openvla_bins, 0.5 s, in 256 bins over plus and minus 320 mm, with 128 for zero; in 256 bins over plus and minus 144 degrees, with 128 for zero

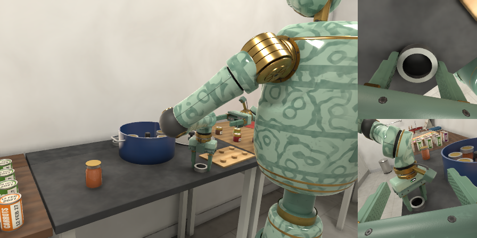R 206 10 1168, -83 16 -53, -55 -23 80, 90. L 95 203 1098, -5 97 25, 93 14 -34, 57. Base. Camera 479, 6 -97 -25

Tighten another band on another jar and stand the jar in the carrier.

128 128 128 128 128 128 209 103 104 109 130 98 120 110 128 128 128
